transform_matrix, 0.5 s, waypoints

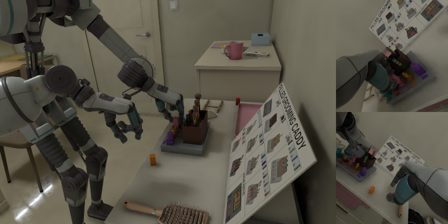R 531 -253 153, 22 4 -97, 96 17 22, 13, tips 22 34 154, 23 82 154, 9 54 93. L 606 -6 96, 14 28 -95, -99 -3 -16, 6, tips 22 -39 153, 24 -74 155, 9 -55 79. Base. Camera 864 -794 528, -31 84 -44, 95 31 -7
right matrix: -0.174 0.960 0.219 0.531 0.985 0.170 0.036 -0.253 -0.003 0.222 -0.975 0.153; gripper: 0.013; thumb: 0.022 0.034 0.154; index: 0.023 0.082 0.154; middle: 0.009 0.054 0.093
left matrix: 0.068 -0.987 0.143 0.606 -0.960 -0.025 0.279 -0.006 -0.272 -0.156 -0.950 0.096; gripper: 0.006; thumb: 0.022 -0.039 0.153; index: 0.024 -0.074 0.155; middle: 0.009 -0.055 0.079
base: 0.000 0.000 0.000

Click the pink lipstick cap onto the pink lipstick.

right matrix: -0.174 0.960 0.220 0.531 0.985 0.170 0.036 -0.253 -0.003 0.222 -0.975 0.153; gripper: 0.014; thumb: 0.022 0.034 0.153; index: 0.022 0.083 0.155; middle: 0.009 0.054 0.092
left matrix: 0.068 -0.987 0.143 0.606 -0.960 -0.025 0.278 -0.006 -0.271 -0.156 -0.950 0.091; gripper: 0.000; thumb: 0.024 -0.057 0.148; index: 0.026 -0.059 0.150
